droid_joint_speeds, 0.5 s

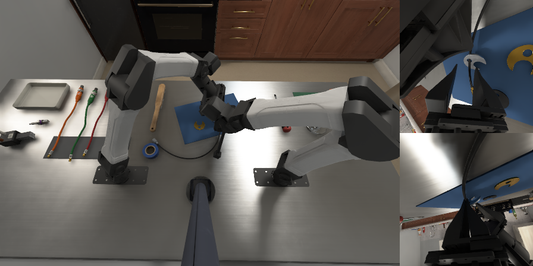R joints 60 -7 138 24 126 56, 263 -82 891, 68 1 -74, 5 100 6, 2. L joints 42 36 84 44 57 34, 313 -77 901, -19 -56 -81, 15 79 -59, 39. Camera -95 1 1487, 48 1 -88, 1 -100 0

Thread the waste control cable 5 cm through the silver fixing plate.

[0.00, 0.00, 0.00, 0.00, 0.00, 0.00, 1.00, -0.10, -0.12, -0.13, 0.32, -0.03, -0.16, 0.49]
